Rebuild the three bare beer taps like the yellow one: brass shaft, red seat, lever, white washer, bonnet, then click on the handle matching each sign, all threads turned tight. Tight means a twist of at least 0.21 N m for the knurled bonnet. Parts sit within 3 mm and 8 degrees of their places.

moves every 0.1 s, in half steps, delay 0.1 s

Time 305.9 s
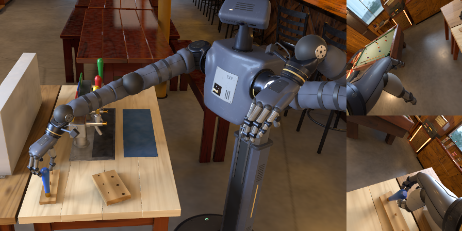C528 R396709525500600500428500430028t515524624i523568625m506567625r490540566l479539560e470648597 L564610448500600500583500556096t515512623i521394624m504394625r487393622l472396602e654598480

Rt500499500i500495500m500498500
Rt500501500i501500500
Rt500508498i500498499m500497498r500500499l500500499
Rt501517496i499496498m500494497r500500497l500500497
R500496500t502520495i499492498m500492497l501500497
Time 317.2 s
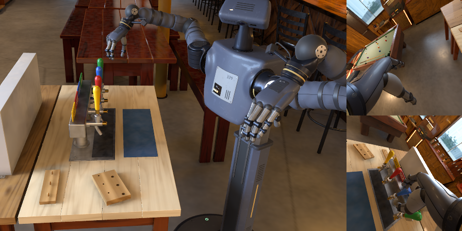C528 R446645674497600499433497426052t515513624i524581625m507580625r490540566l478539559e533616715 L564610448500600500583500556096t515512623i521394624m504394625r487393622l472396602e654598480

R520496502
hold
hold
hold
hold
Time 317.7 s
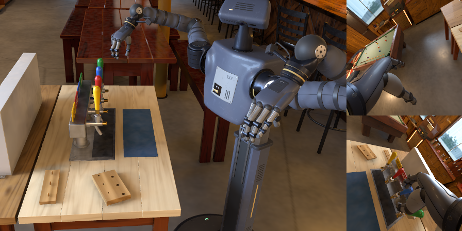C528 R450644675497600499433497426052t515513624i524581625m507580625r490540566l478539559e539616715 L564610448500600500583500556096t515512623i521394624m504394625r487393622l472396602e654598480

hold
hold
hold
hold
hold
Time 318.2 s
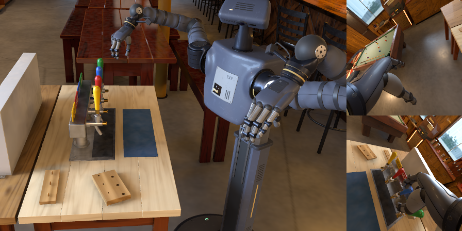C528 R450644675497600499433497426052t515513624i524581625m507580625r490540566l478539559e539616715 L564610448500600500583500556096t515512623i521394624m504394625r487393622l472396602e654598480

hold
hold
hold
hold
hold
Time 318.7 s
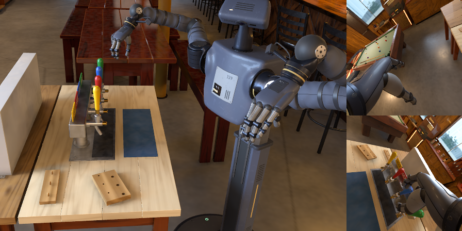C528 R450644675497600499433498426052t515513624i524581625m507580625r490540566l478539559e539616715 L564610448500600500583500556096t515512623i521394624m504394625r487393622l472396602e654598480

done
